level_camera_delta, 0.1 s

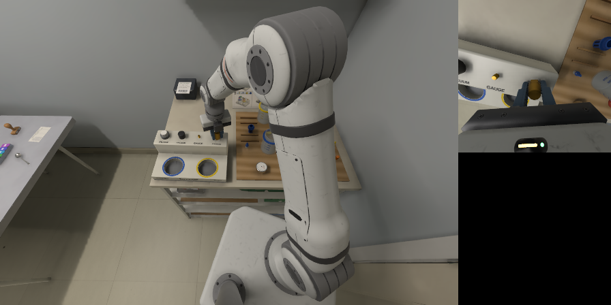R -51 591 463, 0 100 -1, 95 0 30, 24. Base. Head 20 57. Camera 717, 0 84 54, 100 0 0

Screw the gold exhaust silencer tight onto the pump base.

R500500500501554499476 B500500500
